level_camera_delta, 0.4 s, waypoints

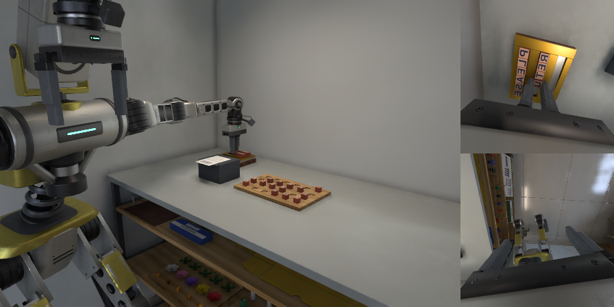R -215 60 490, 0 100 0, -45 0 -89, 110. L 19 342 1381, 0 100 0, -68 0 -73, 15. Base. Camera 396, 0 25 97, 100 0 0

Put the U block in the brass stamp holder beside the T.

R500500500 L501505499500500500485 B500500500
